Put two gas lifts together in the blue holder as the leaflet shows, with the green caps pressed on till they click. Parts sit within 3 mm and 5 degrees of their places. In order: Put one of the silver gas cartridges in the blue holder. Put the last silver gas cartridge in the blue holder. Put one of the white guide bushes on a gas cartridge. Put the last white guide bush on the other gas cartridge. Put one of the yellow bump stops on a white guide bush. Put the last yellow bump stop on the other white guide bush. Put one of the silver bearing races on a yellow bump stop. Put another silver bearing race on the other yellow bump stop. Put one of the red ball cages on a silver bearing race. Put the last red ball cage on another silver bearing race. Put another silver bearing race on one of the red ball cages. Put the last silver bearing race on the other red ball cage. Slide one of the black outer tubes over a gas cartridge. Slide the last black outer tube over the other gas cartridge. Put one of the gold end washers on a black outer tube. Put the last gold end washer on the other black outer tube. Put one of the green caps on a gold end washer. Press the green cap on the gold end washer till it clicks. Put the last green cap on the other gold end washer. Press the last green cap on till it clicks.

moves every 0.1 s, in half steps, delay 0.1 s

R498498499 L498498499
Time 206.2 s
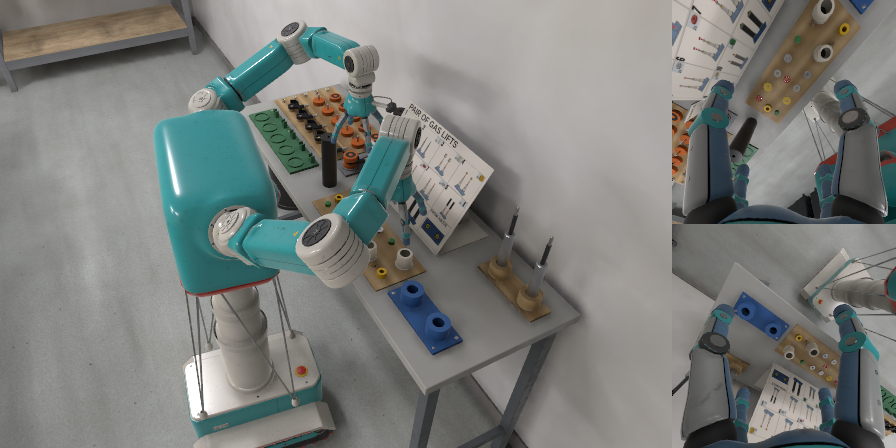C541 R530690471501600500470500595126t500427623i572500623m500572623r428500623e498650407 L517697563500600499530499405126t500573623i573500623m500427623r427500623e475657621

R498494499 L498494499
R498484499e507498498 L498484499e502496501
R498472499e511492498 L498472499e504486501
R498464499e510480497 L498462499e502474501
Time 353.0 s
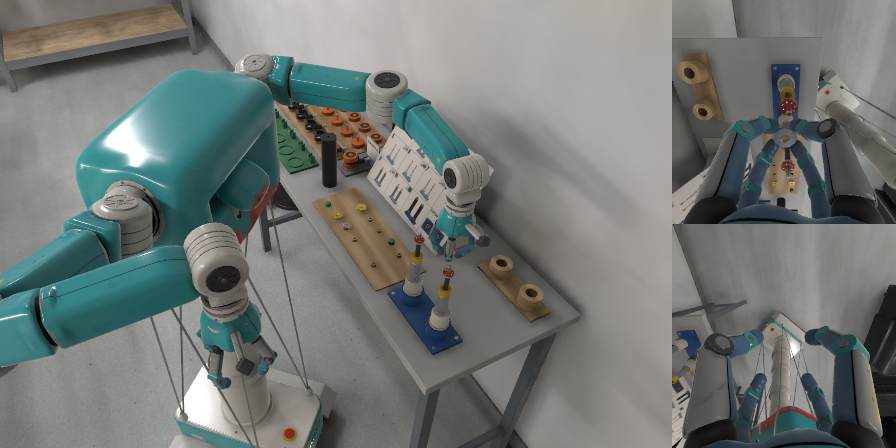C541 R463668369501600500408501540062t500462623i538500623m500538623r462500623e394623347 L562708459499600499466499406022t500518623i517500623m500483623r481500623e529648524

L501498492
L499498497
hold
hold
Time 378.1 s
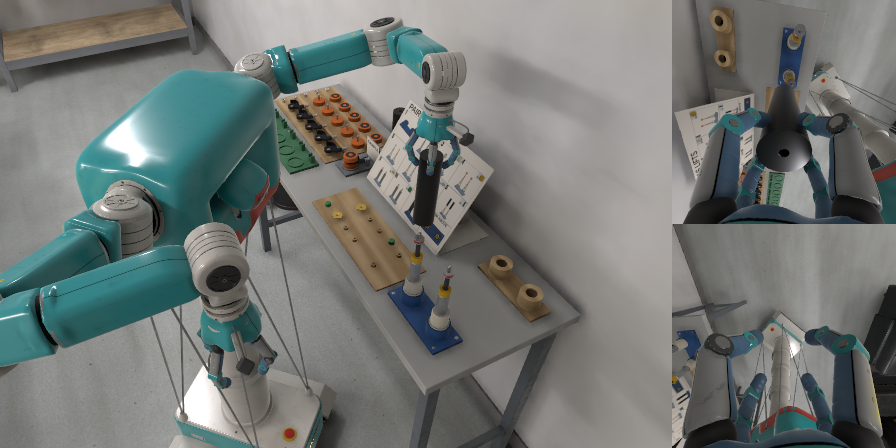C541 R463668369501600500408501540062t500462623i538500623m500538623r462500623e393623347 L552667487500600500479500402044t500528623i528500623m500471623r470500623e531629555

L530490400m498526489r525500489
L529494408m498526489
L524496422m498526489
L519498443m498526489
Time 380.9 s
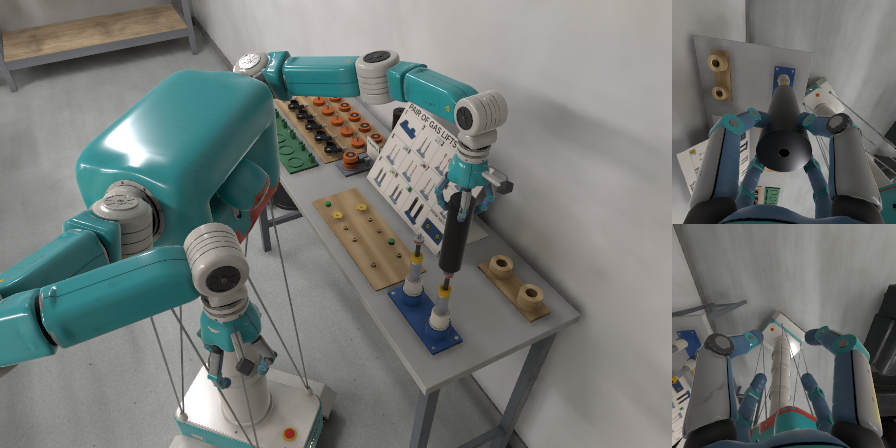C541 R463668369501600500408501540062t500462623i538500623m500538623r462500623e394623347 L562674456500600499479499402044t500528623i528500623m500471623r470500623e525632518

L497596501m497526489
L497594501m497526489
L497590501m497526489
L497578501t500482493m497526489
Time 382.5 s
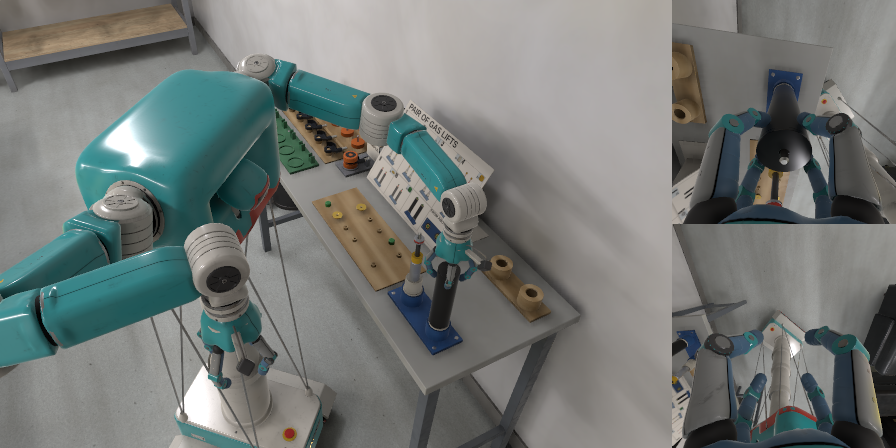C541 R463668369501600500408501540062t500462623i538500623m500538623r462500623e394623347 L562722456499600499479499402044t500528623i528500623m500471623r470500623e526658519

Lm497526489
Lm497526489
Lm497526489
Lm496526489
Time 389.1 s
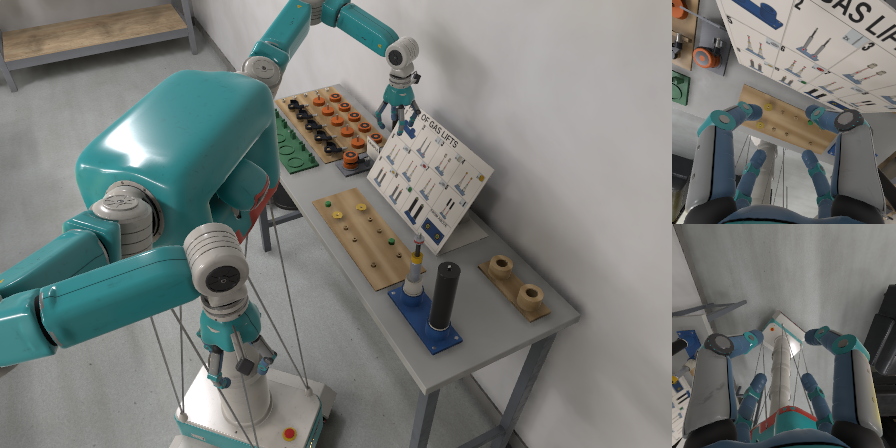C541 R463668369501600500408501540062t500462623i538500623m500538623r462500623e394623347 L545702584500600499599500510065t500539623i539500623m500461623r461500623e485628620

hold
hold
hold
L494496534500484500500
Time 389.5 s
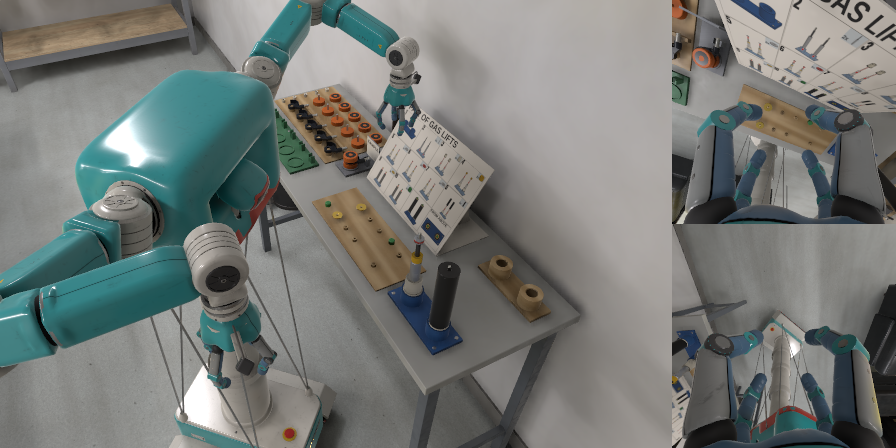C541 R463668369501600500408501540062t500462623i538500623m500538623r462500623e394623347 L545703584500600499599500510065t500539623i539500623m500461623r461500623e485628620

L490498569500468500500
L488500585500462500500
L489500583500462500500
L491500584500464500500
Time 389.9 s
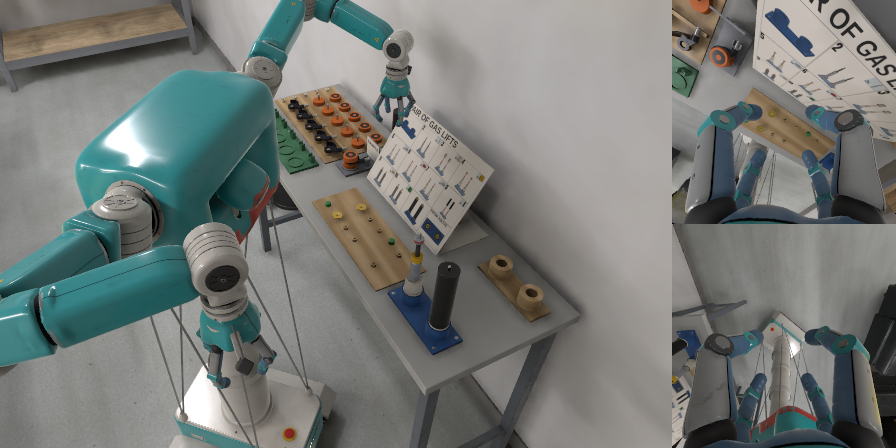C541 R463668369501600500408501540062t500462623i538500623m500538623r462500623e394623347 L544703598500600499595500532065t500539623i539500623m500461623r461500623e479626621

L492502585500464500500
L494506587502464501500
L495506588502464501500
L497508589500464500500
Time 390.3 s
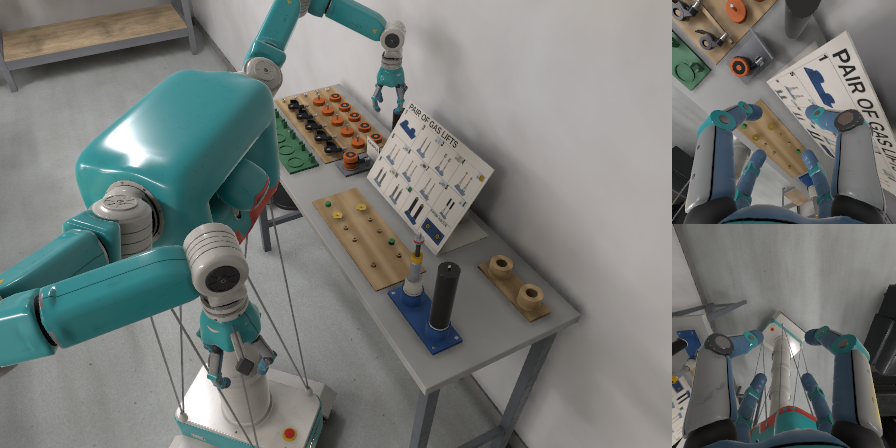C541 R463668369501600500408501540062t500462623i538500623m500538623r462500623e394623347 L542704617500600499582500557065t500539623i539500623m500461623r461500623e475624622

L502512588500464500500
L508520588500464500500
L514526588500464500500
L527536584500464500500
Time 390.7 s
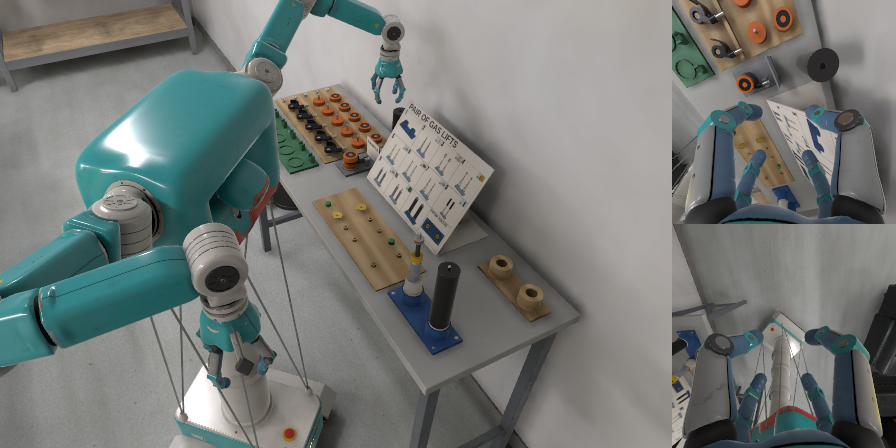C541 R463668369501600500408501540062t500462623i538500623m500538623r462500623e394623347 L544708636500600499564501577065t500539623i539500623m500461623r461500623e477626622

L539546574502464501500
L547554553503466499500
L550554531503472499500e574564474
L541542515502480501500e557556472
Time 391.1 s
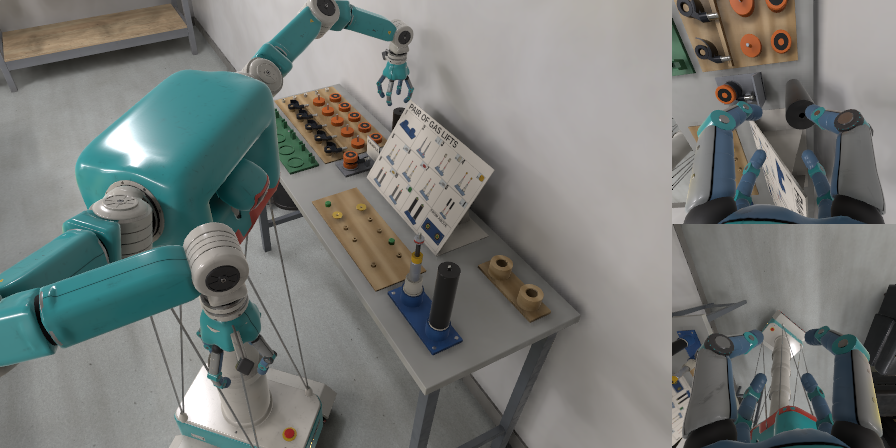C541 R463668369501600500408501540062t500462623i538500623m500538623r462500623e393623347 L552719650500600499541501591065t500539623i539500623m500461623r461500623e490638620

L531526503501486498500e537542481
L512514502e516522491
Le504502495
hold
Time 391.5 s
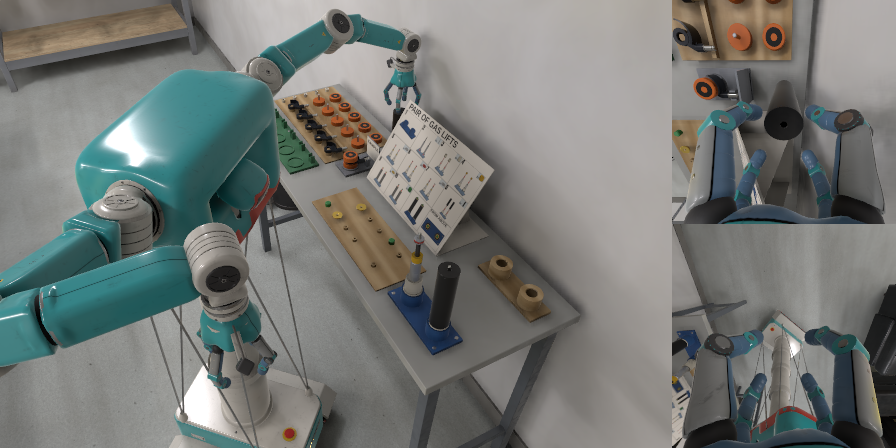C541 R463668369501600500408501540062t500462623i538500623m500538623r462500623e393623347 L558725651500600499533501594065t500539623i539500623m500461623r461500623e499647616

hold
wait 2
L498498499
hold
hold
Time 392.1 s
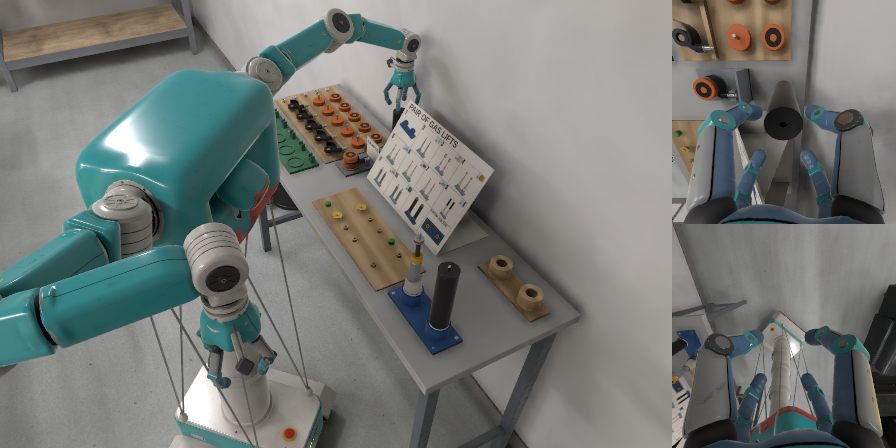C541 R463668369501600500408501540062t500462623i538500623m500538623r462500623e394623347 L558724651501600499534501594065t500539623i539500623m500461623r461500623e499646616

hold
L498516499
L499536497
L499544497
L500540500t500495500i496500500m500505500r504500500
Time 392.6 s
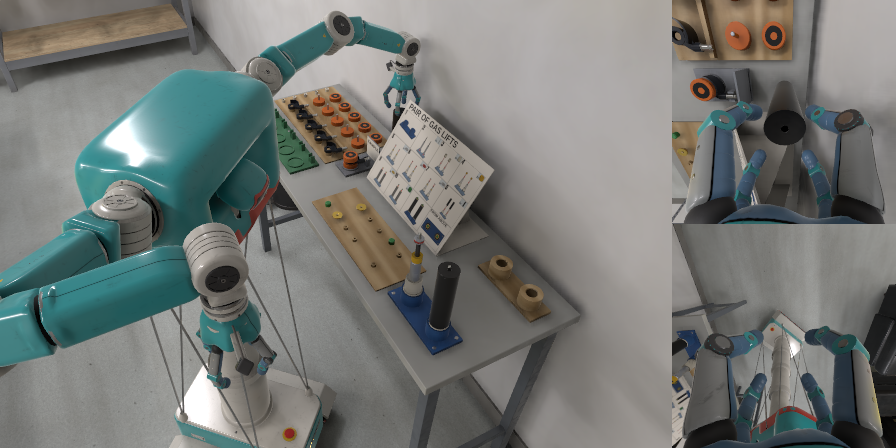C541 R463668369501600500408501540062t500462623i538500623m500538623r462500623e394623347 L557728651501600499534501594065t500539623i539500623m500461623r461500623e500649615

L499530502i495500500r505500500
L498520499t500494500i495500500m500506500r505500500
L498508499t500494500i495500500m500506500r505500500
Lt500494500i495500500m500506500r505500500
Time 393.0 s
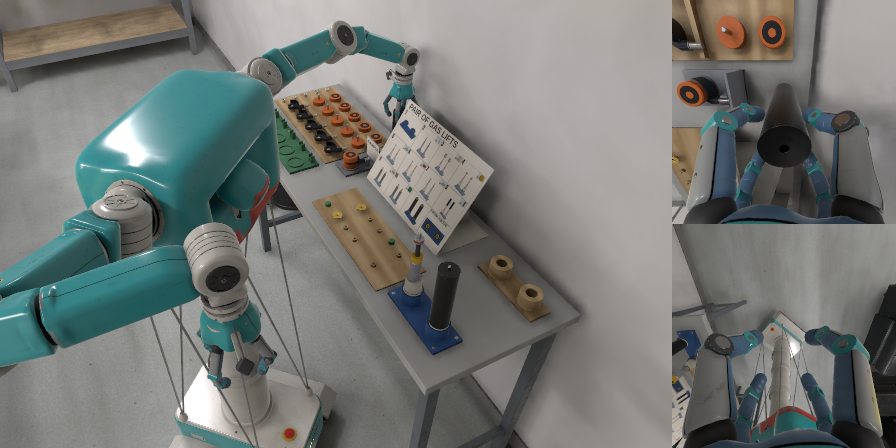C541 R463668369501600500408501540062t500462623i538500623m500538623r462500623e394623347 L558736651501600499534501594057t500535624i536500623m500465624r464500623e502654614

Lt500494500i495500500m500506500r505500500
Lt500500499i495500500m500506500r505500500
Li495500500m500501499r505500500
L500498500t500496499i498500500m500503499r502500500
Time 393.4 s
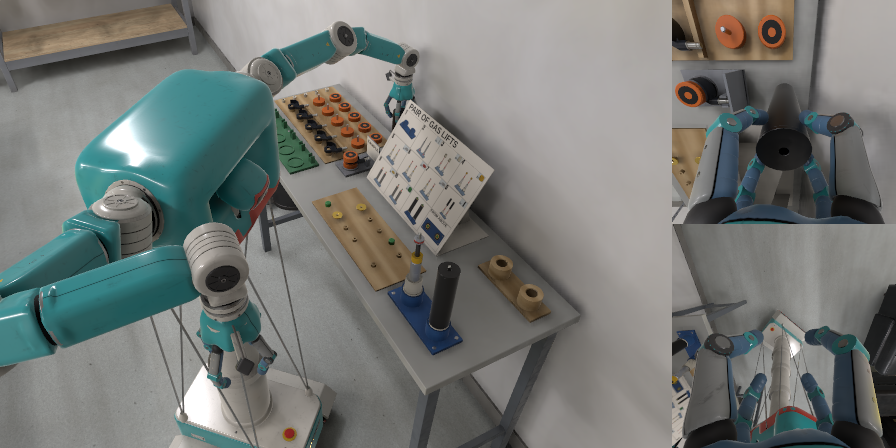C541 R463668369501600500408501540062t500462623i538500623m500538623r462500623e394623347 L557736651501600499534500594049t500532624i531500624m500470624r469500623e502654614

Lt500488497i490500497m500511496r510500497
Lt500482494i480500492m500521492r519500492
Lt500479492i474500488m500526488r525500489
hold
L498494499m500525489
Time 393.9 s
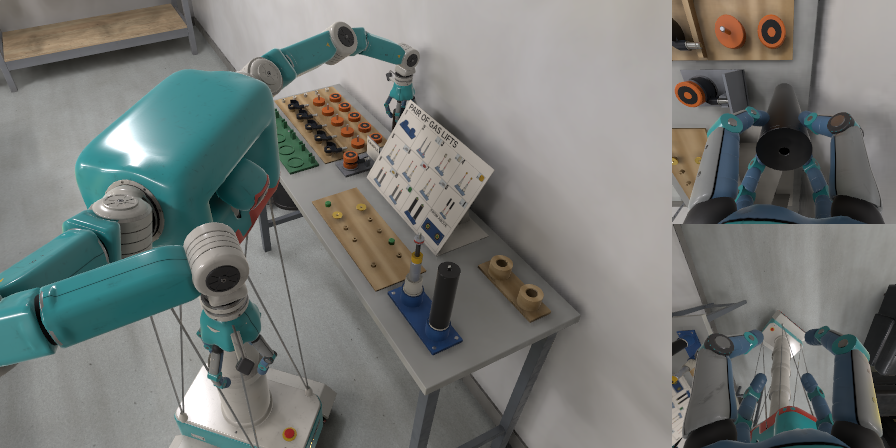C541 R463668369501600500408501540062t500462623i538500623m500538623r462500623e394623347 L558736651501600499534501594045t500530623i530500623m500472623r471500623e502655614

L498478499
L499456502i475501489
L499426502
L494402498
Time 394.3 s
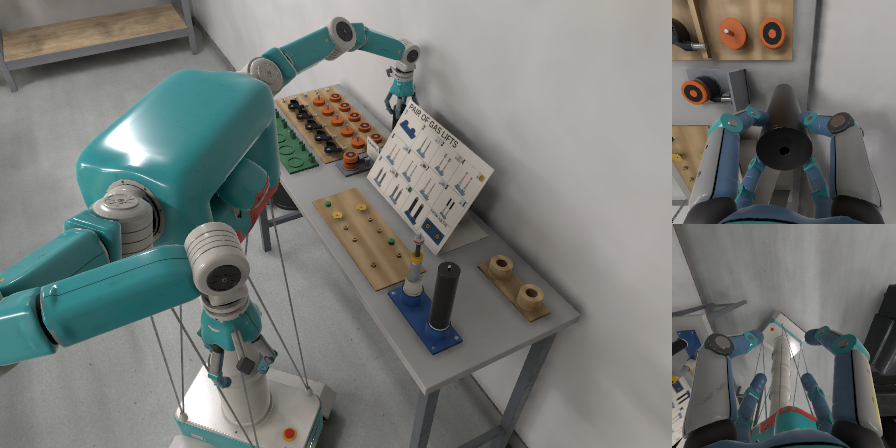C541 R463668369501600500408501540062t500462623i538500623m500538623r462500623e394623347 L558731651501600499534501594045t500530623i530500623m500472623r472500623e501652615

L481396495500506500500
L464400489500512500500
L449410477500514500500i475501489m501524490r522501490
L438416467500516500500i475501489r522501490
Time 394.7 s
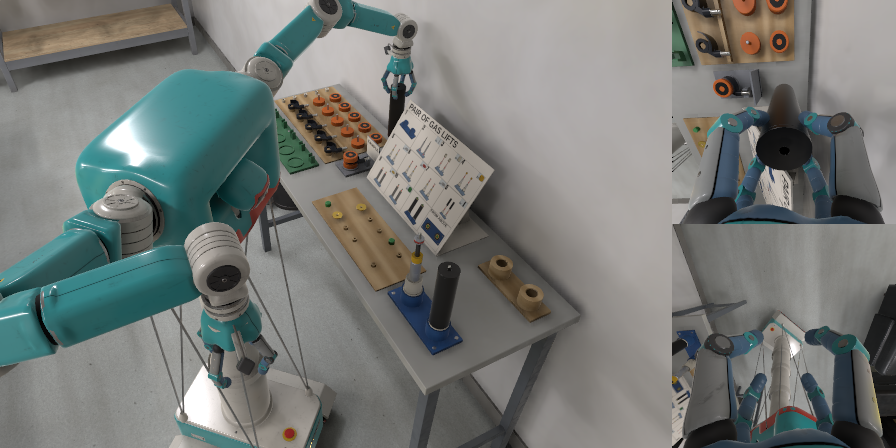C541 R463668369501600500408501540062t500462623i538500623m500538623r462500623e394623347 L553710649501600500539500592045t500530623i530500623m500472623r472500623e491637619

L434424454500516500500i475501489m501524490r522501490
L435430444497516501500i475501489m501524490r522501490
L442438432497518501500i475501489m501524490r522501490
L448442426500518500500i475502489m501524490r522502490
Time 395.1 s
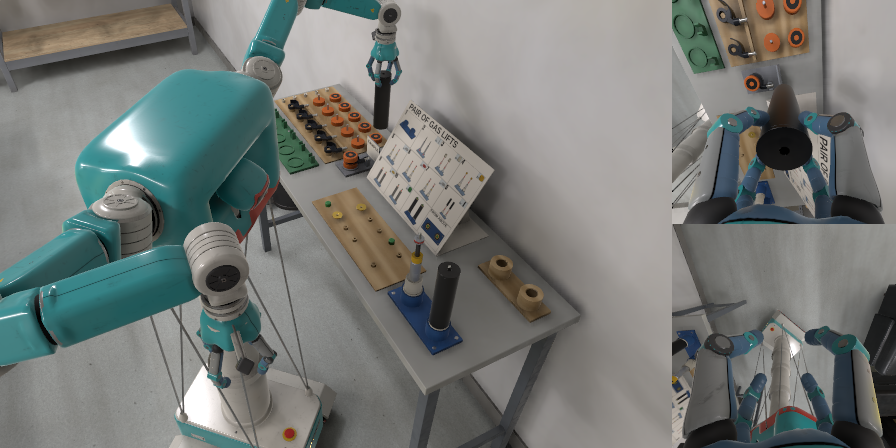C541 R463668369501600500408501540062t500462623i538500623m500538623r462500623e394623347 L539695639501600500550500587045t500530623i530500623m500472623r472500622e472623623

L456446418500518500500i475502489m501524490r522502490e441480500
L463452410497518501500i475502489m501524490r522502490
L473458405497520501500i475502489m501524490r522502490
L480460403499520502500i475502489m501524490r522502490
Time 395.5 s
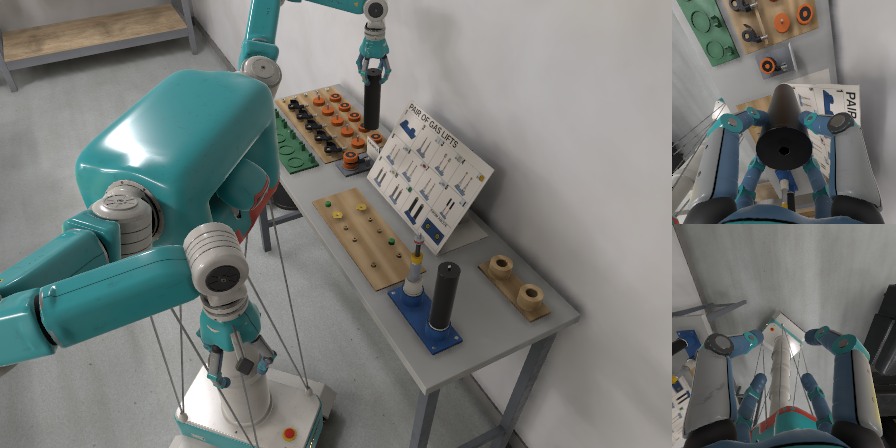C541 R463668369501600500408501540062t500462623i538500623m500538623r462500623e394623347 L530685620501600500562500579045t500530623i530500623m500472623r472500622e459618622

L488464400500520500500i475502489m501524490r522502490
L495468398498520499500i475502489m501524490r522502490
L500472396498520499500i475502489m501524490r522502490
L504474395499520502500i475502489m501524490r522502490
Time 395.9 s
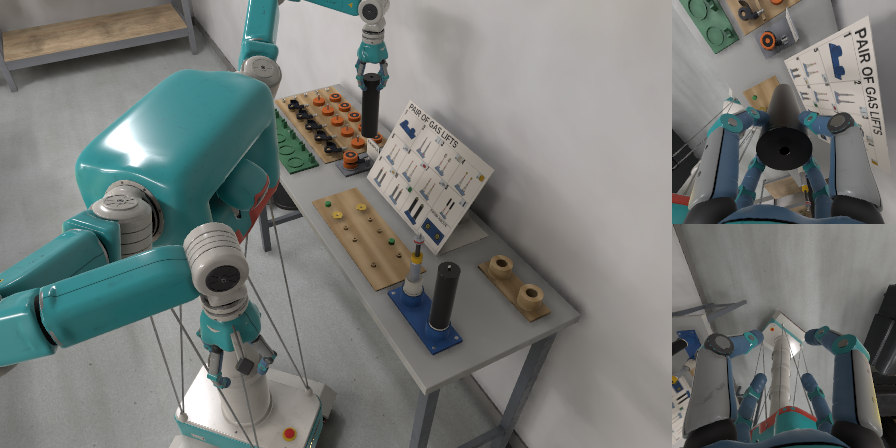C541 R463668369501600500408501540062t500462623i538500623m500538623r462500623e394623347 L527678598501600500573499568045t500530623i530500623m500472623r472500622e458616622

L510476397499520502500i475502489m501524490r522502490
L514478397498520499500i475503489m501524490r522503490
L517480395498520499500i475503488m502524490r522503490
L517482395500520500500i475503488m502524490r522503490
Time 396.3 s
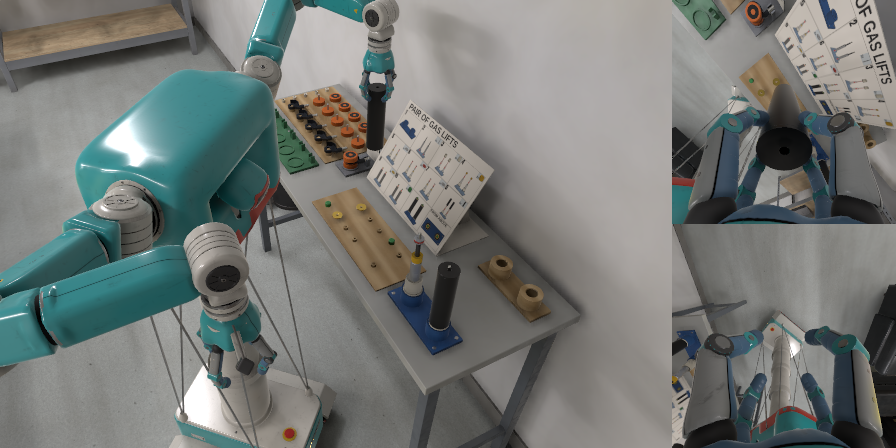C541 R463668369501600500408501540062t500462623i538500623m500538623r462500623e393623347 L530674575501600500583500556045t500530623i530500623m500472623r472500622e471620622

L521482397500520500500i475503488m502524490r522503490
L523484398500520500500i475503489m502524490r522503490e605526458
L525486398500520500500i475503489m502524490r522503490e601520445
L523484396498520499500i475503489m502523490r522503490
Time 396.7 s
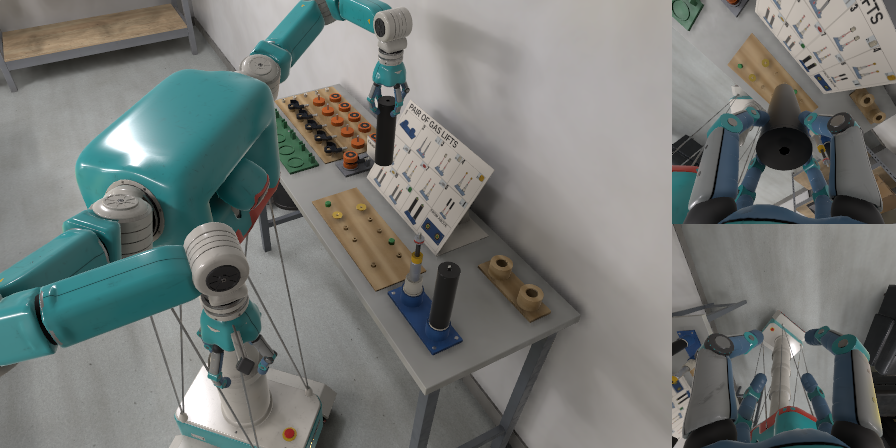C541 R463668369501600500408501540062t500462623i538500623m500538623r462500623e393623347 L535671553500600500590500543045t500530623i530500623m500472623r472500622e493627615

L525486396498518499500i475503488m502523490r522503490
L525488398500518500500i475503488m502523490r522503490
L525490398500518500500i475503488m502523490r522503490
L525488398499520497500i475503488m502523490r522503490
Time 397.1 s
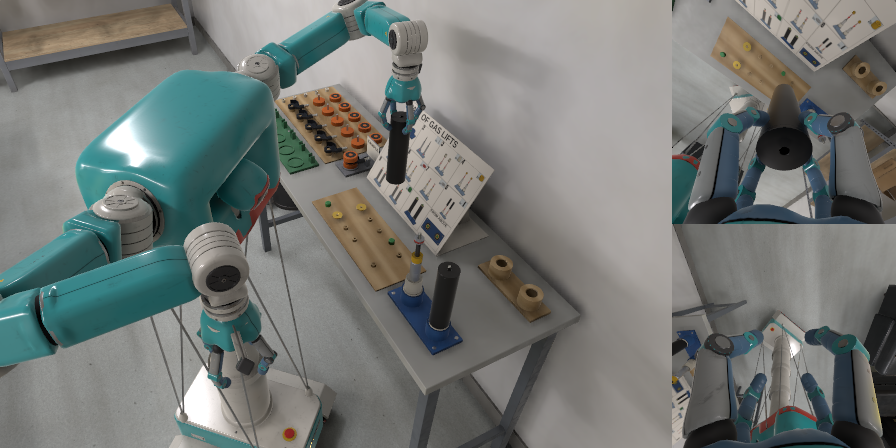C541 R463668369501600500408501540062t500462623i538500623m500538623r462500623e393623347 L540670530500600500596500530045t500530623i530500623m500472623r472500622e514631599

L525488398499518497500i475503488m502523490r522504490
L523488398500516500500i475504488m502523490r522504490
L519488396500516500500i475504488m502523490r522504490
L516488399501516498500i475504489m502523491r522504491e527492403
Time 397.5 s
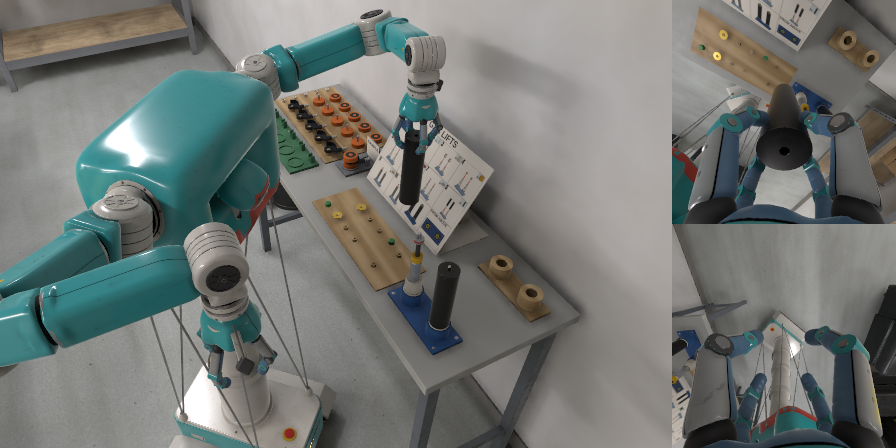C541 R463668369501600500408501540062t500462623i538500623m500538623r462500623e393623347 L546668507500600500599500517045t500530623i530500623m500472623r472500622e526632578

L513490407499514497500i475504489m502523491r522504491e515478414
L509490418498512499500i475504489m502523491r522504491e507476424
L503490439498510499500i474504488m502523490r522504490e504488442
L500492460i474504488m502523490r522504490e502496460
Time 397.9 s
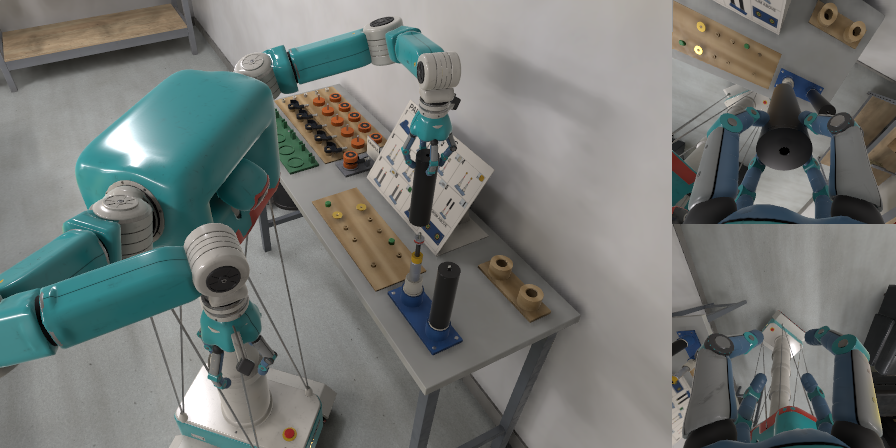C541 R463668369501600500408501540062t500462623i538500623m500538623r462500623e394623347 L549667488500600500600500506045t500530623i530500623m500472623r472500623e531629558

L499492480500502500500i474504488m502523490r522504490e499494478
Li474504488m502523490r522504490
Li474504488m502523490r522504490
Li474504488m503523490r522504490
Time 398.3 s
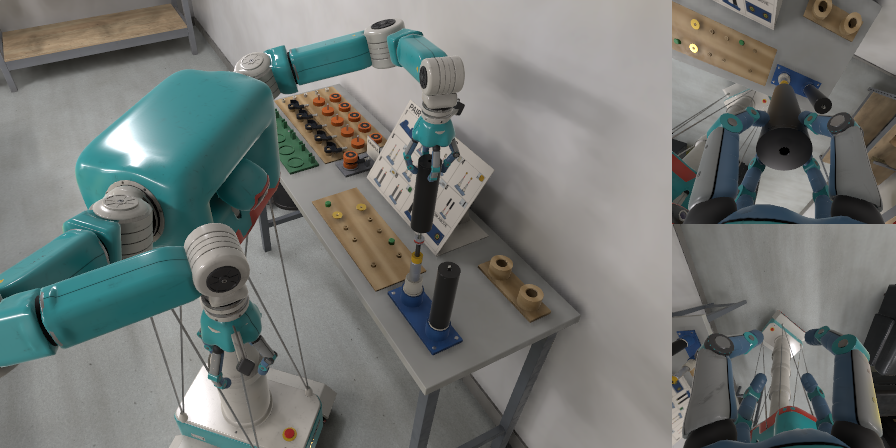C541 R463668369501600500408501540062t500462623i538500623m500538623r462500623e394623347 L549667484500600500600500505045t500530623i530500623m500472623r472500623e531628553

Li474504488m503523491r522504490
Li474504488m503523491r522504490
Li474504488m503523491r522504490
Li474504488m503522491r522504490
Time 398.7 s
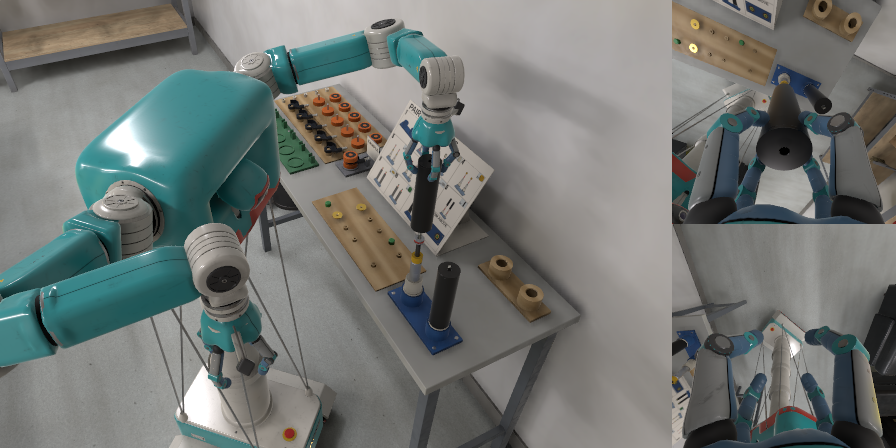C541 R463668369501600500408501540062t500462623i538500623m500538623r462500623e394623347 L549667484500600500600500505045t500530623i530500623m500472623r472500623e531628553

Li474504488m503522491r522504490
Li474504488m503522491r522504490
Li474504488m503522491r522504490
Li474504488m503522491r522504490
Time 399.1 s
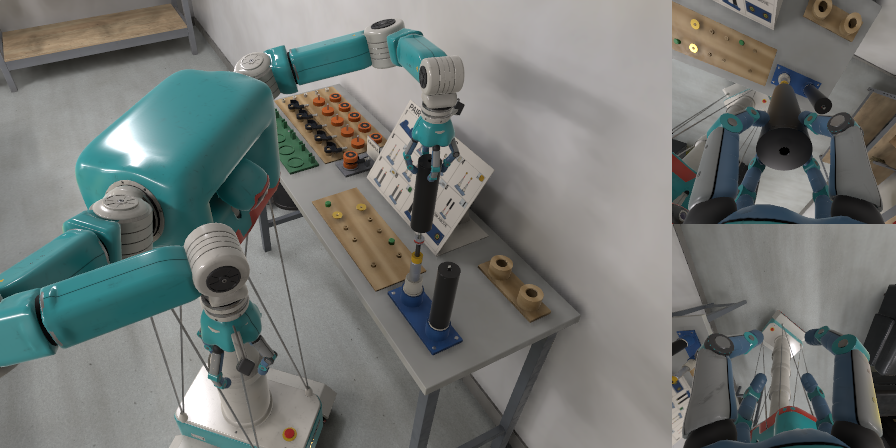C541 R463668369501600500408501540062t500462623i538500623m500538623r462500623e394623347 L549667484500600500600500505045t500530623i530500623m500472623r472500623e531628553

Li474504488m503522491r522504490
Li474504488m503522491r522505490
Li474504488m503522491r522505490
Li474504488m503522491r522505490
